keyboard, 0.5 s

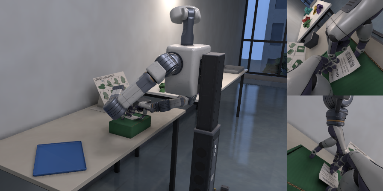R -28 620 1784, -49 82 30, -69 -57 44, 29, tips 14 14 124, 15 73 125, 6 44 74, -10 40 66, -21 39 59. L -97 633 1787, -10 100 1, -48 -4 -88, 76, tips 15 -1 124, 21 -93 125, 4 -92 125, -12 -92 122, -28 -94 107. Base. Camera 1509, 1 26 97, 100 -3 0

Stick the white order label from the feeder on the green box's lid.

R> d32 r4 s15 x5 thumb 1 7 1 L> z2 index 1 1 1
